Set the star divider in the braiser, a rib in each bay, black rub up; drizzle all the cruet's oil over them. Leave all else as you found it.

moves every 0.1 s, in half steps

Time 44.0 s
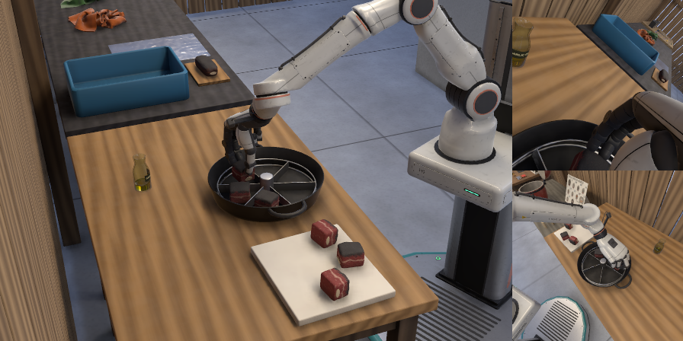C533 R484750652500600500449500586046t521532677i534598679m509599678r486558592l470556583e592637653

R502528500
R502514502
R502502502
hold
hold
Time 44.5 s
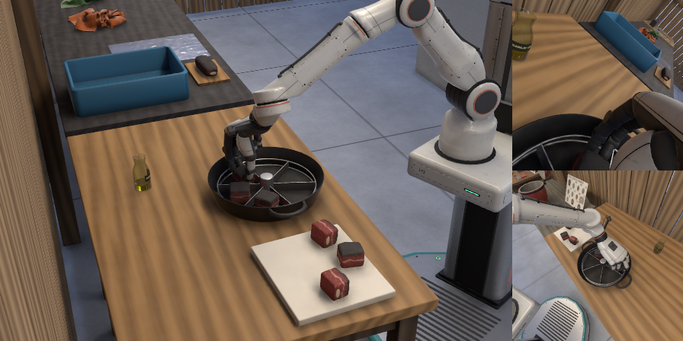C533 R484754652500600500449500586046t521532677i534598679m509599678r486558593l470556583e591638653

R502498500
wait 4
Rt501504499m500498499
Rt501501499i500502499m500501499l500500501
Rt500496500i500506500m500506500r500499501
Rt500495500i500508500m500507500
Rt500496500m500505500
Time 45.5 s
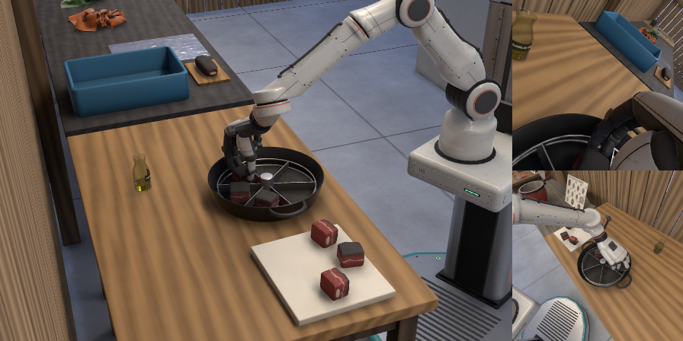C533 R484754652500600500449500586058t521527677i534606678m509606678r486557593l470556584e591638653

Rt500497500
hold
Rt500500499
R502492502
R502476502
R506456499
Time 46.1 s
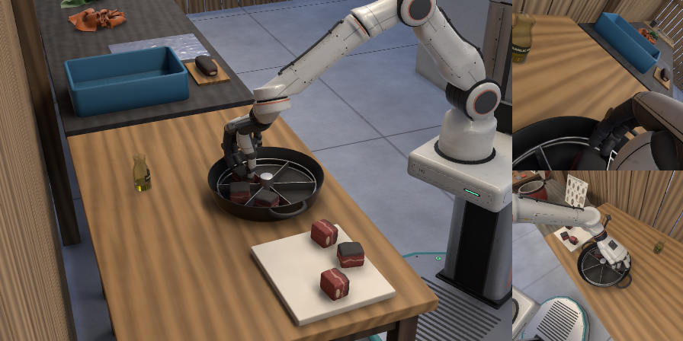C533 R484750652500600500449500586060t521526676i534607678m509607678r486557594l470556584e592638653

R511438492498500502500
R522436477497500505500
R546454455494498509500t500500501
R565476435488496514500
R574488427487496519500
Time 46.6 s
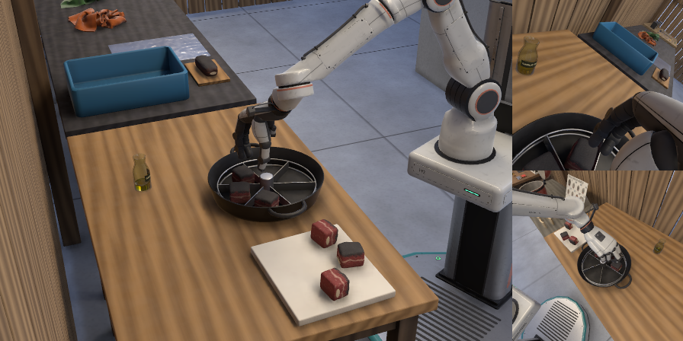C533 R494739640490599493447501585060t521526677i534607678m509608678r486557594l470556584e605629654

R575492425487496519500
R573494423487496517500
R571494423487496517500
R571494425487494515500
R575494425487494515500
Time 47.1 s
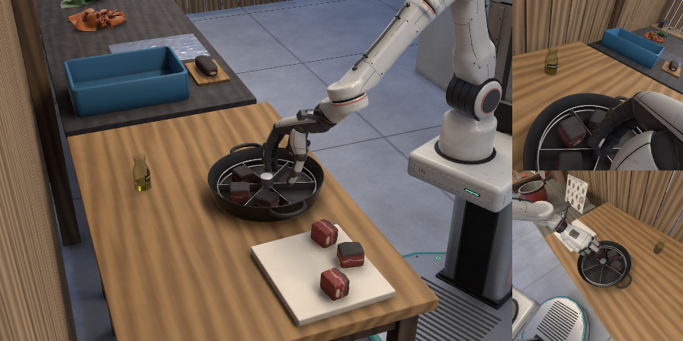C533 R511737621475595483444500583060t521526677i534607678m509608678r486557594l470556584e622623655

R572496427487496517500
R571496425487496517500
R569496424487494515500
R571496423487494515500
R571500423487496515500
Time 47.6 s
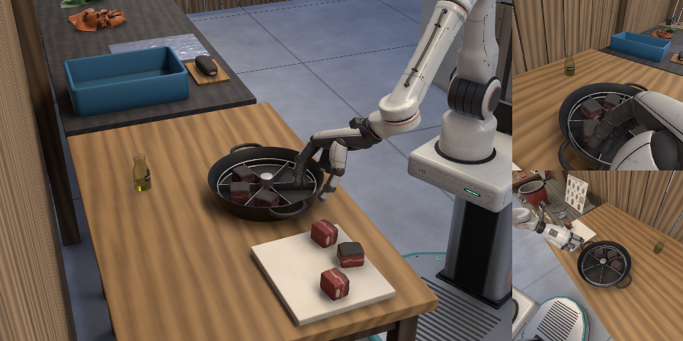C533 R532736598459586470441500580060t521526677i534607678m509608678r486557594l470556584e632620656

R568504428488496514500
R557514436492496510500
R545522447
R533524459
R521518474
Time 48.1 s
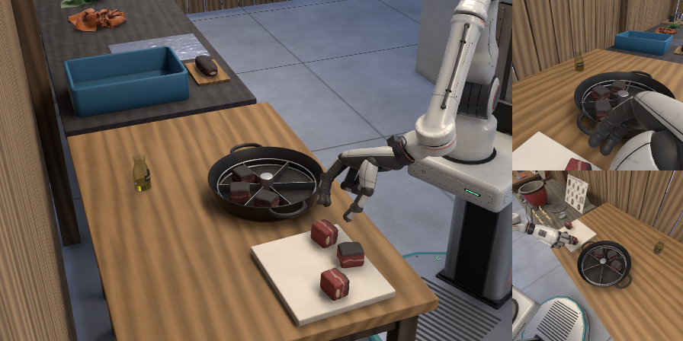C533 R544739583454582466440499580060t521526677i534607678m509608678r486557594l470556584e633622649

hold
R502502500
hold
hold
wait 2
R498500502
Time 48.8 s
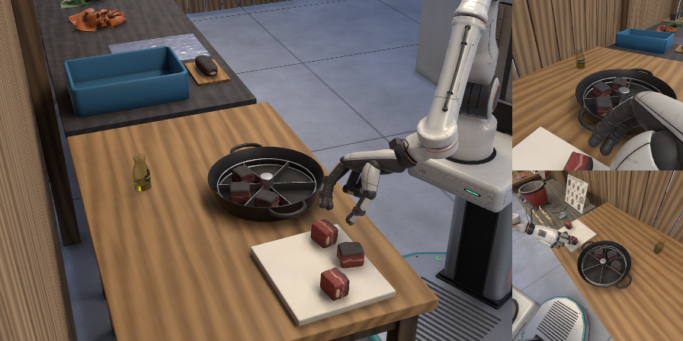C533 R545741582455582465439500579060t521526677i534607678m509608678r486557594l470556584e633622648

R496500503
hold
hold
R494512499
R485526497500502500500t500494500i500506500m500506500
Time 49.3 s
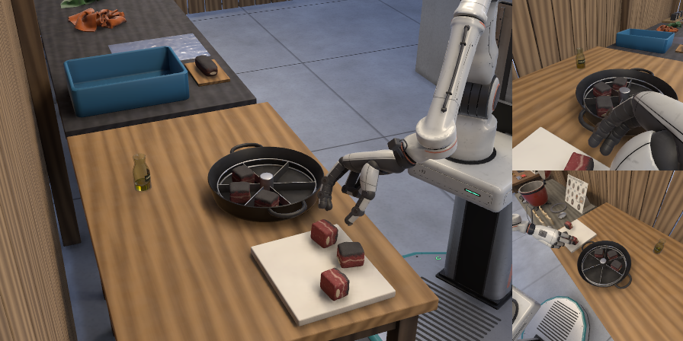C533 R544742582455582465439500579060t521526677i534607678m509608678r486557594l470556584e632622647

R482534493500504500500t500493500
R484534493
R487530494
R487526496
R493514497
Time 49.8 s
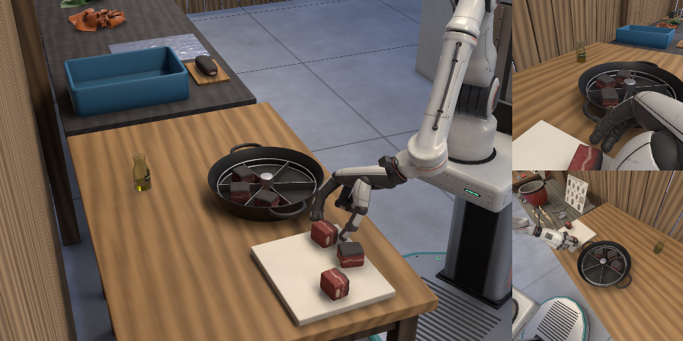C533 R540751579454582466440500580073t521519677i534613678m509613678r486557594l470556584e627626638

R498504500
hold
hold
R500500502t500505500i500497500m500497500
Rt500510500i500491500m500491500
Rt500514500i500487500m500488500
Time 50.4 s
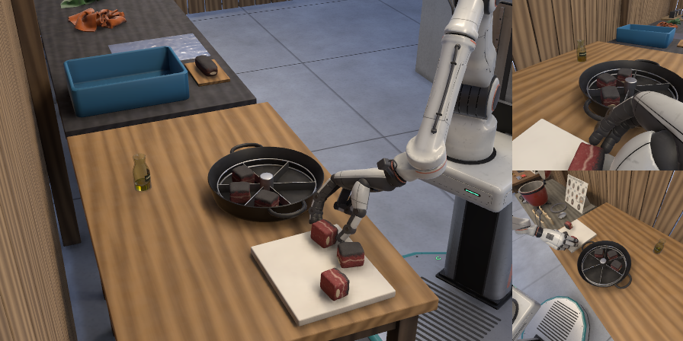C533 R539752579454582466441500580068t521522677i534611678m509611678r486557594l470556584e626626637

Rt500501500i500498500m500497500
Rt501504499i499497499m500498499r500500499l501500499
Rt501509498i499495499m500495499r500500496l501500496
Rt501511498i499493499m500494499r500500496
R500496502r500500496l501501496
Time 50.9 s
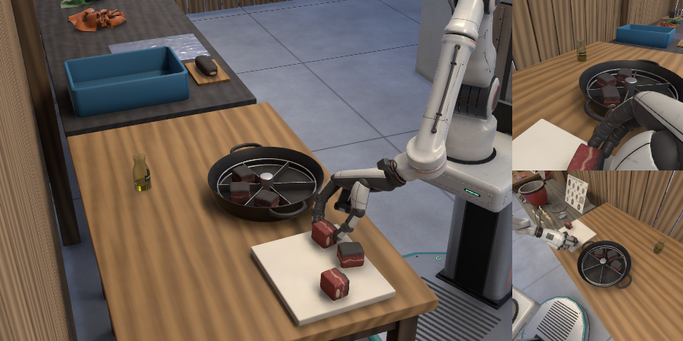C533 R539752579454582466441500580047t522534676i533601678m509602678r486557590l470556581e626626637

R500480502m500497499r500500496l501501496
R502458502m500497499r500501496
R501436504i500496499r500501496l500501497
R497422507504500497500t500506499m500497499r500501496l500501497
R490432520512500488500r499501496l500501497
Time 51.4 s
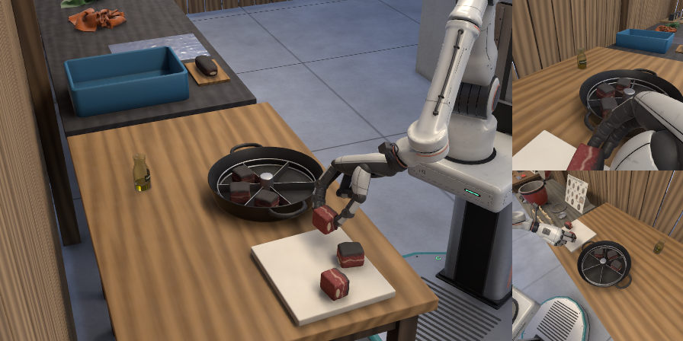C533 R539742580454582466440500580045t521534676i533600678m509601677r486557584l470558576e630623645

R482456532520498478500l500501497
R477476537523496473500r499502498
R475490539523496473500l500501499
R477496541523496473500r500502499
R477496541523498473500r500502499
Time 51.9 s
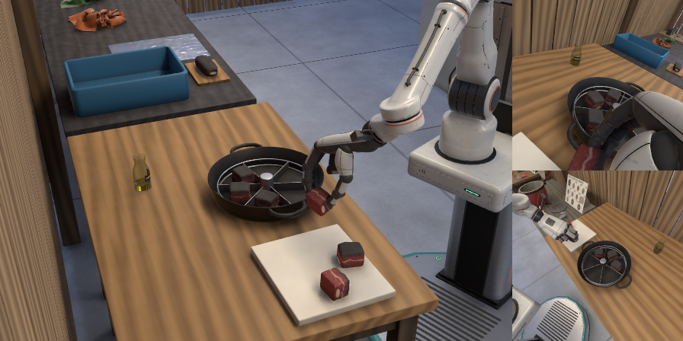C533 R535734589475595482438498578045t521534676i534600677m509601677r486559580l469559573e628623648

R477496539523498473500
R477498539524496475500
R477498539524496475500
R479498539523496473500
R479498539525496473500
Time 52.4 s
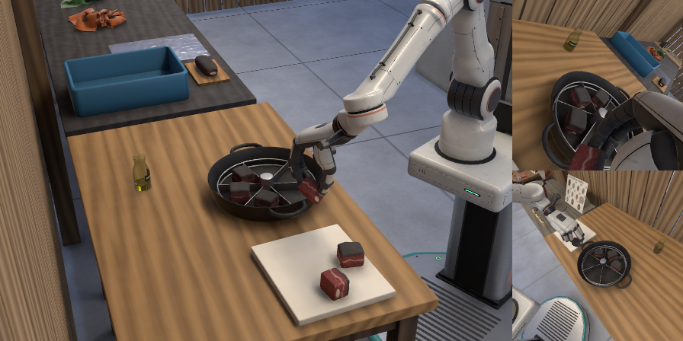C533 R530734601500600504435498576045t521534676i534600677m509601677r486561580l469560573e618626643

R477498539526496475500
R477500539524496475500
R479502539523496473500
R479500541523498473500
R479502541526496475500
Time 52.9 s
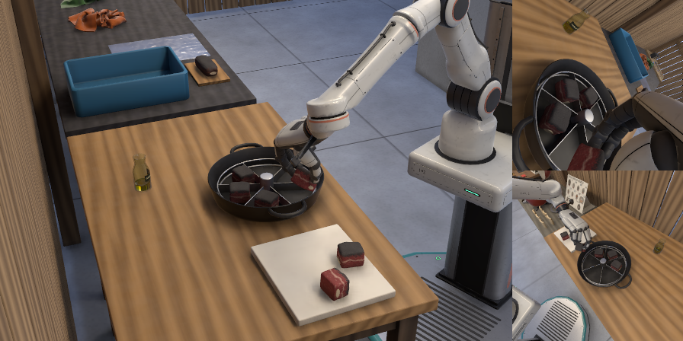C533 R525733613528592528432498573045t521534676i534600677m509601677r486561580l469560573e606634636

R479502541526496475500
R479502539523496473500
R479502539523496473500
R481508538523496473500
R486526531521496480500
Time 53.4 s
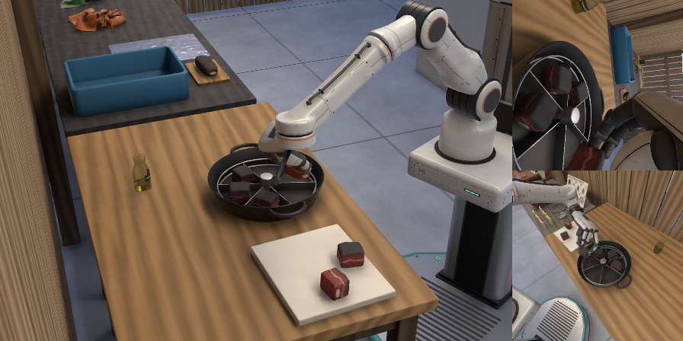C533 R520734625547574548429500570045t521534676i534600677m509601677r486561580l469560573e593646631

R490542524515498485500
R496544513
R499540506
R502522502
hold
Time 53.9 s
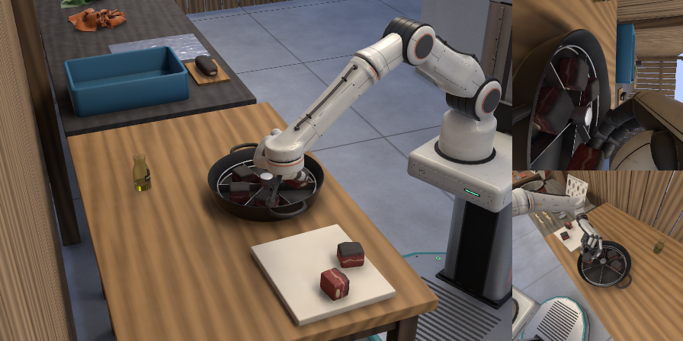C533 R519743628552567553428500570045t521534676i534600677m509601677r486561580l469560573e587653628

hold
hold
hold
hold
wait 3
R502512502
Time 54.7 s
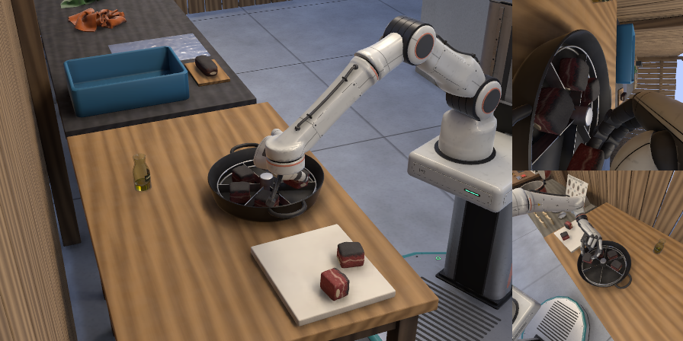C533 R519744628552567553428500570045t521534676i534600677m509601677r486561580l469560573e587653628

R502526502
R502536502
R502536502
R501532504
R501528504
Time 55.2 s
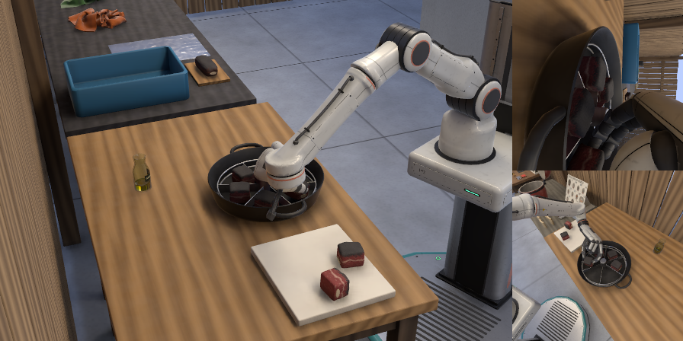C533 R519753629552567553428500570045t521534676i534600677m509601677r486561580l469560573e585656627

R500516502
hold
hold
Rt501506499
Rt501503500i500499500m500499500r500499502l501499502
Rt500496500i500504500m500503500r500496505l501498504
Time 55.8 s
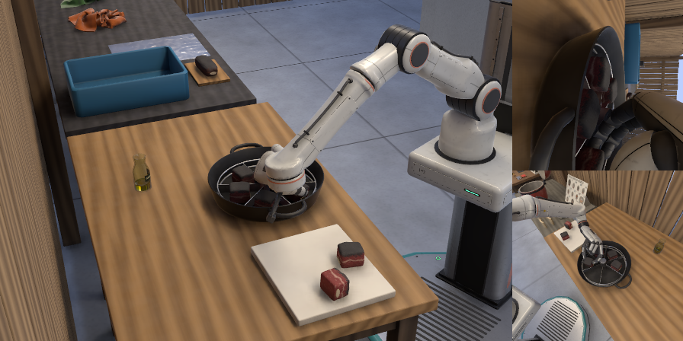C533 R519755628552567553428500570046t521534676i534600677m509601677r486560580l469559573e585657626

Rt500493501i500506501m500506501r500497511l501497510
Rt500493500i500505500m500505500r500498510
Rt500495500i500504500m500503500l500499505
Rt500497500i500501500r500500503l500500502
Rl500499502
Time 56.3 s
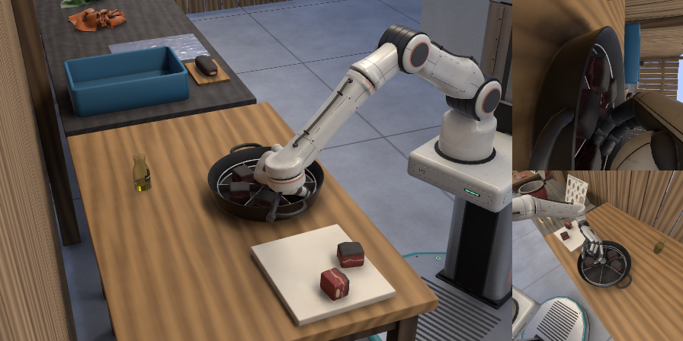C533 R519755629552567553428500570060t521527676i534608678m509607678r486557592l469556583e585657626

R502496502
R504480501
R504460499
R506438489499502504500t501500500
R512430477498506509500t500501500
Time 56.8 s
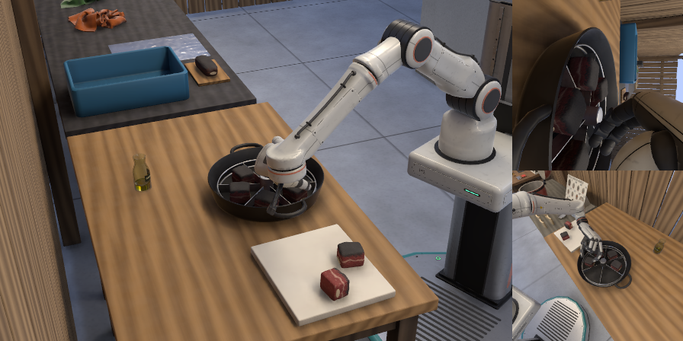C533 R519747628551568553429499570061t521525677i534607678m509607678r486557594l469555585e587654627

R522446457493512516500
R531470439488518521500
R536484430486522523500
R538486430486522525500
R538488430486522525500
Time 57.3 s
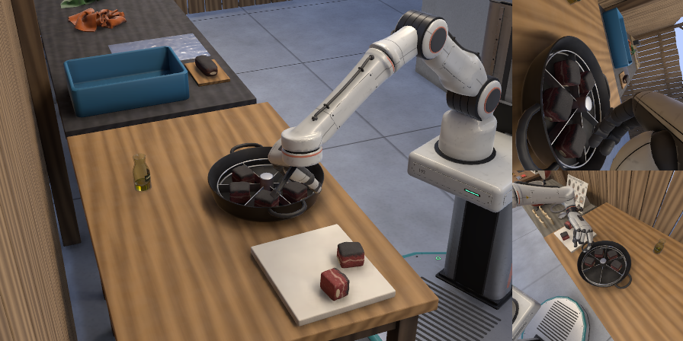C533 R527739611543582537442494581060t521526677i534607678m509607678r486557594l469555585e594648626

R539488429486522525500
R539488429486520525500
R538488430486520525500
R538488430484522525500
R538488430484522525500
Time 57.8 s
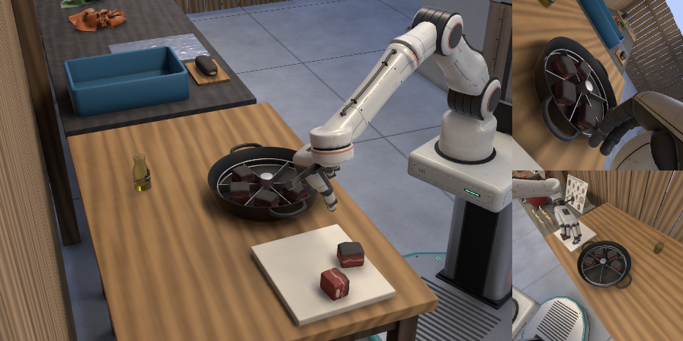C533 R536737590526595519461493592060t521526677i534607678m509607678r486557594l469555585e602645622

R538488432484520525500
R539490429486520525500
R539490429486522525500
R539494429486520523500
R538506430487514517500
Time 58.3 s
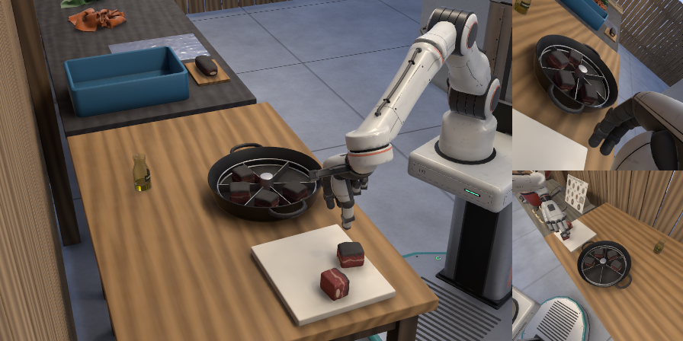C533 R546735569504600504481497598060t521526677i534607678m509607678r486557594l469555585e609644618

R530518435492508510500
R523524449
R516520466
R507510484
hold
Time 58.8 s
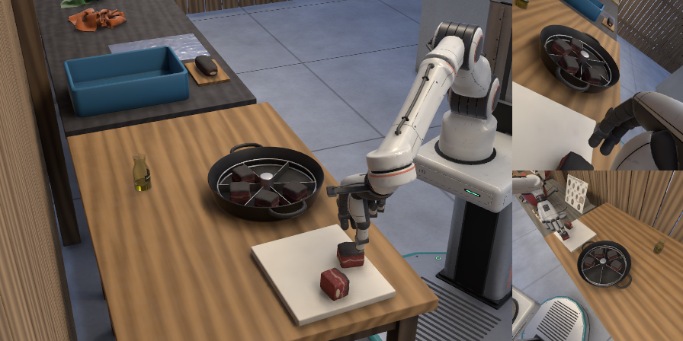C533 R551740556500600501485499599060t521526677i534607678m509607678r486557594l469555585e611650611

hold
hold
hold
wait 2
R499498504
hold
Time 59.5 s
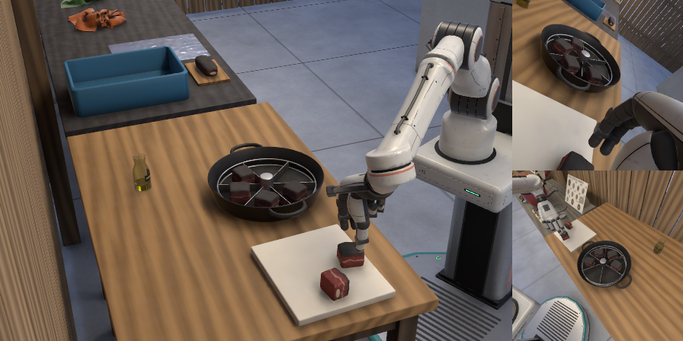C533 R551740556500600500485500599060t521526677i534607678m509607678r486557594l469555585e611649611

hold
hold
R498510502500502500500t500497500i500503500m500503500
R496524503
R494534503500502500500
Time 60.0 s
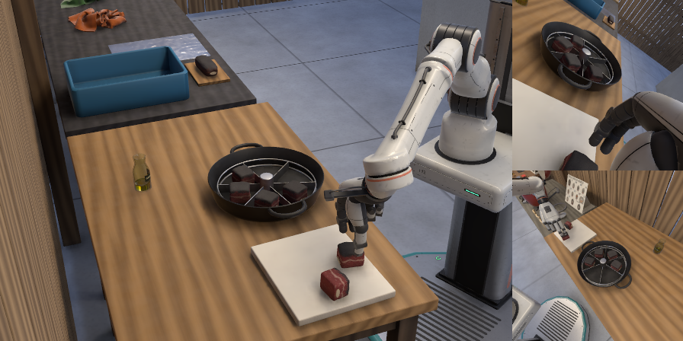C533 R550743556500600500486500599065t521523677i534610678m509610678r486557594l469555585e610651610

R497534505
R497530505
R499524504
R499514504
hold
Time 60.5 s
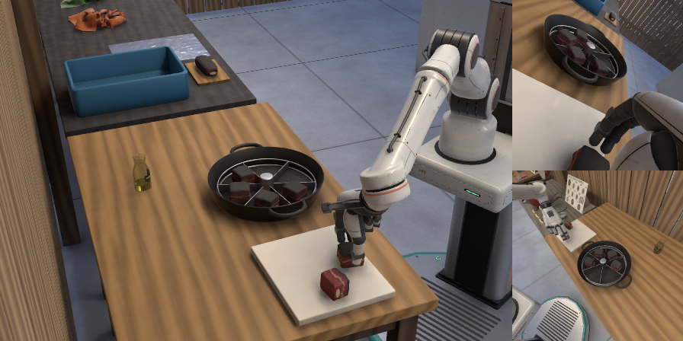C533 R550750557500600500486500599066t521523677i534610678m509610678r486557594l469555585e609653609

hold
hold
R500500502t500506500i500494500m500495500
R500502502t500512500i500489500m500489500
Rt500512500i500488500m500488500
Rt500501500i500499500m500498500
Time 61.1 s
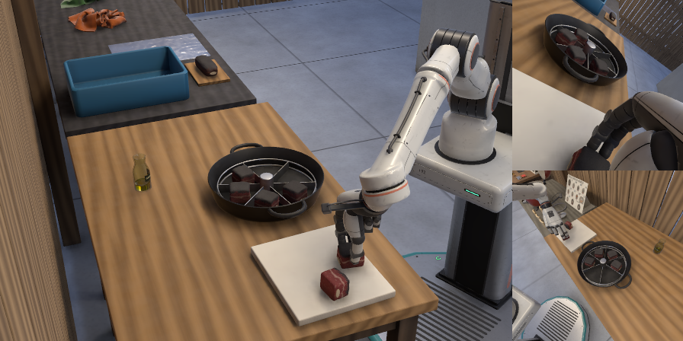C533 R550751557500600500486500599044t521534677i534599678m509599678r486557594l469555585e608653609

Rt500503499i500498499m500499499r500500499l501501499
Rt501507499i499495499m500496499r500500496l501501496
Rt501509498r500500496
R500494502t501506499r500500496l501501496
R500478502t500506499i500496499m499497499r500500496l501501496
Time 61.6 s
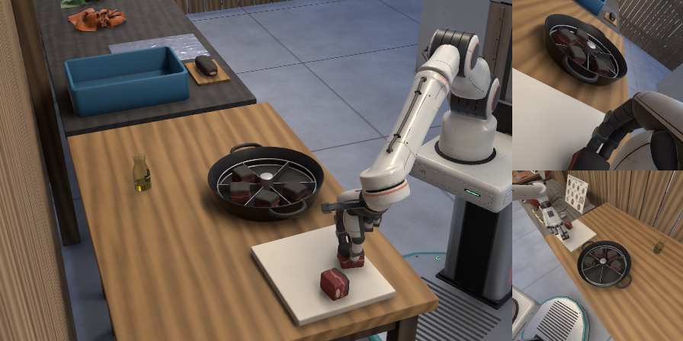C533 R550750557500600500486500599038t522538676i533597678m509597677r486557589l470557580e608653609

R501458504r500501496
R498438511500502500500r500501496l500501497
R494428522500504500500m500497500r500501496l500501497
R483444552500510500500r500501496l500501497
R473470584500516500500t501506499i500496500r499501497l500501497
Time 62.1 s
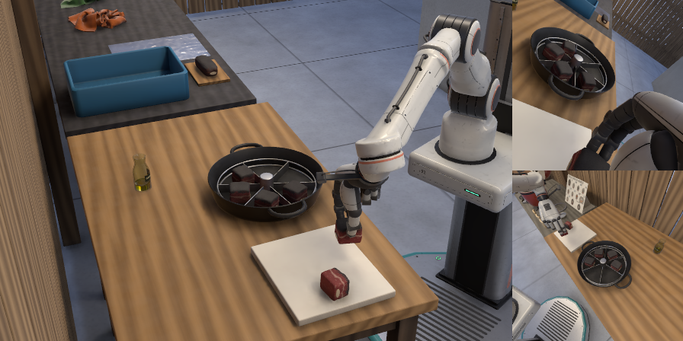C533 R548736562500600500490500599036t521538676i534596677m509596677r486558583l470558575e610647614

R466490602502520500500r499502498
R467496604502520500500m500497499r499502498l500501498
R467498602502520500500t501506499i499496499
R468496602502520500500r500502499
R467498604502520500500i499496499m500497499
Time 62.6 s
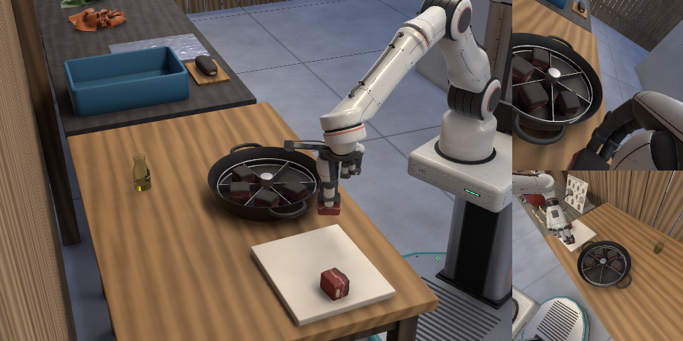C533 R538735592500600500510500600035t522539676i533595678m509595677r486561580l469560572e607638628

R467498604502520500500t500506499
R468498602502520500500
R468498602502520500500
R468498602502520502500t501507499
R467498604502520502500
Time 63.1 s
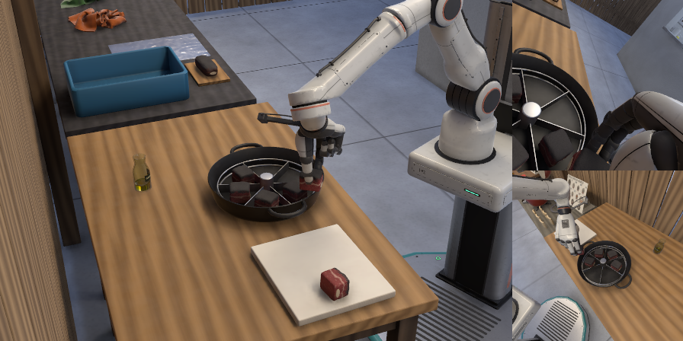C533 R529735619500600499528501596034t521540676i533595678m509595677r486561580l469560572e604634640

R470498601502520500500i500496499m500497499
R468498602502520500500
R468498600502520502500t500505499
R470500597502518502500i500496500m500497500
R475510584502516500500t500504499l500499501
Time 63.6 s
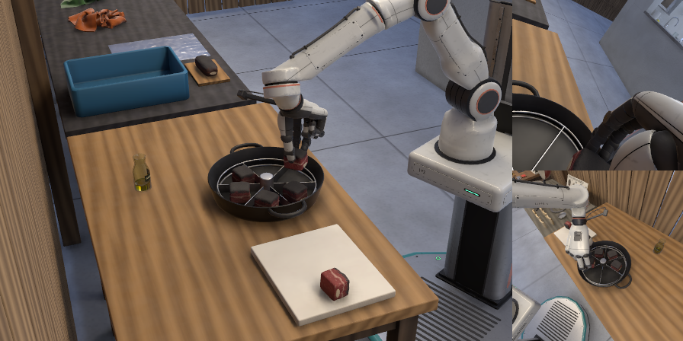C533 R520735646500600499545501589034t521539676i534594678m509595678r486561580l469560572e599633650

R482522565502512500500r500500501
R490532534502506502500t500504499r500499502l501499502
R498532511t500503499i499497499m500498499r500498503l501499503
R502520500t500503500i499498500m500499500r500498504l501499504
Rt500503500r500499505l501499504
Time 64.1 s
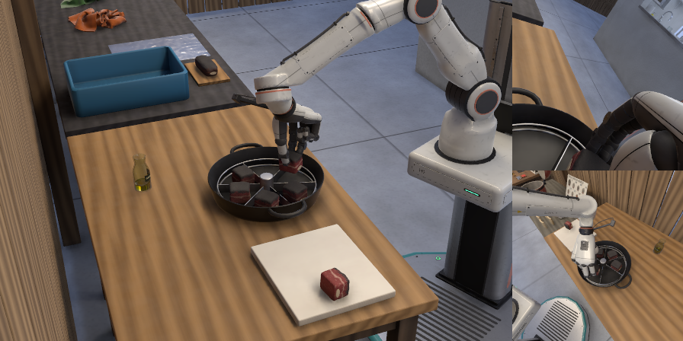C533 R518743652500600500549500587037t521537677i533595679m509595678r486559584l469558576e595636652

Rr500499504l501499504
Rr500499504l501499503
Rr500499503l501499503
Rt501504499r500500503
R504498499r500500502l500500502
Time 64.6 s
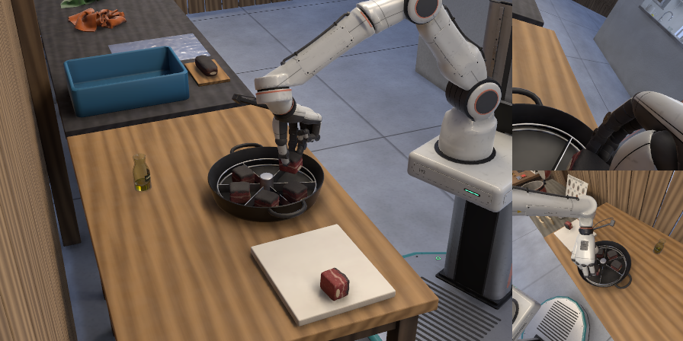C533 R518743652500600500549500587037t521536677i533595679m509595678r486558590l470556581e595636652

hold
R504498499r500500501
hold
Rr500500501l501500501
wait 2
R502512502
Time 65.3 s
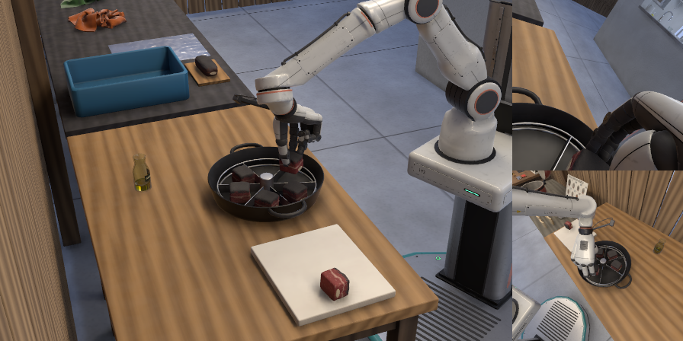C533 R518743652500600500549500587037t521536677i533595679m509595678r486558592l470556583e595636652

R502528502
R502536502
R502536502
R502534502
R502528502
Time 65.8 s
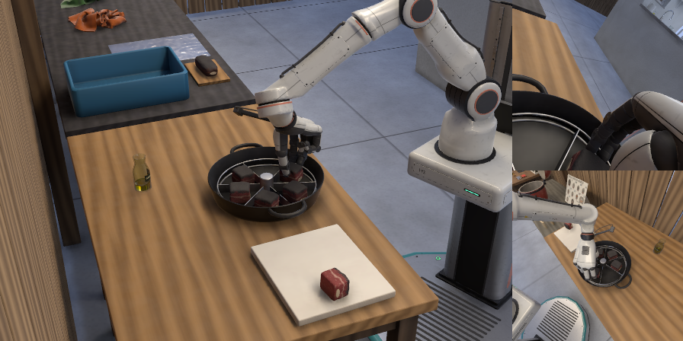C533 R518752652500600500549499587037t521536677i533595679m509595678r486558592l470556583e591638651

R502514502
Rr500499501
hold
hold
R502500500t500503499i500498499
Rt500501500i500500499m500501500
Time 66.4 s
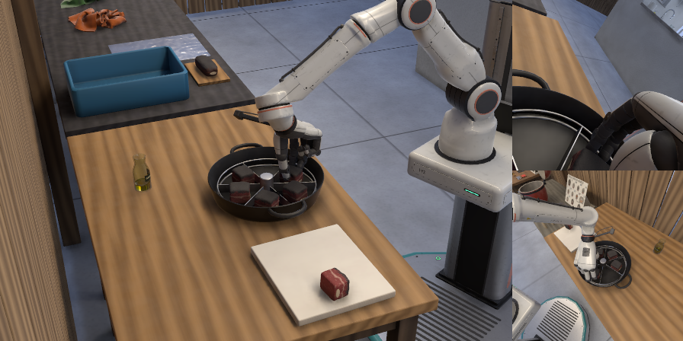C533 R519754652500600500549500587037t521536677i533595679m509595678r486557593l470556583e591639650

Rt500496500i500505500m500505500l500499501
Rt500494500i500508500m500508500r500500501
Rt501494500i500507500l500500501
hold
Rt500499500
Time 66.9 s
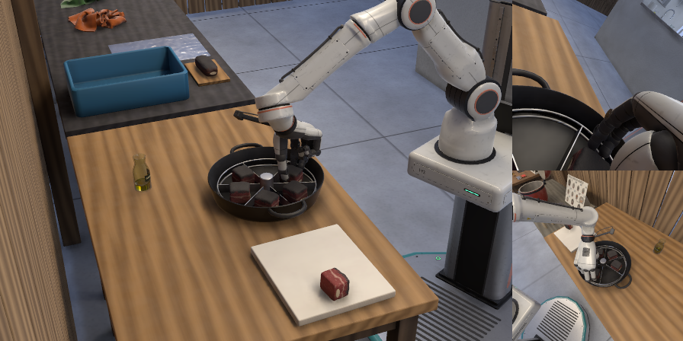C533 R519754652500600500549500587054t521529677i534604678m509604678r486557594l470556585e591639650

R502498502
R502496502
R502480502
R502460498
R506438487500496502500
R511430471501492506500
